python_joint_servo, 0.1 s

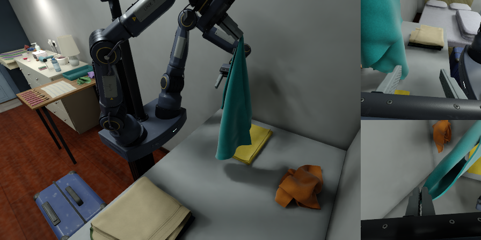R joints -42 27 14 48 -37 76 134, 509 59 1452, 67 32 -68, -74 12 -67, 3. L joints -16 12 -45 103 47 89 -124, 396 209 1180, 9 -88 -47, -99 -10 0, 70. Torso joints 574. Base. Camera 798 -542 1600, -56 59 -58, 76 64 -8
right.servo_j([-0.727, 0.475, 0.245, 0.831, -0.640, 1.327, 2.336])
right.gripper.move(0.003)
left.servo_j([-0.277, 0.202, -0.785, 1.791, 0.812, 1.560, -2.171])
left.gripper.move(0.070)
torso.move(0.574)
base.move(0.000, 0.000, 0.000)

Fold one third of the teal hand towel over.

right.servo_j([-0.722, 0.470, 0.254, 0.836, -0.640, 1.331, 2.281])
right.gripper.move(0.006)
